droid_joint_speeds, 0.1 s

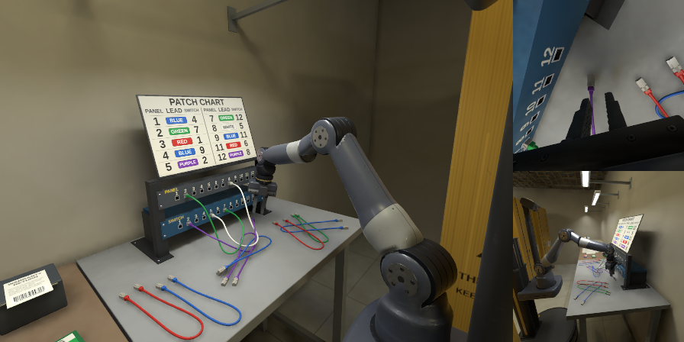R joints 16 47 55 10 72 25, 640 -131 912, 15 13 -98, -67 -71 -20, 22. Torso joints 404. Base. Camera -25 585 1298, 66 -71 -22, -74 -68 -3

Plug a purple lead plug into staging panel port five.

[-0.03, 0.06, -0.05, 0.00, -0.02, 0.03, 0.80, 0.000, 0.000, 0.000, 0.00]
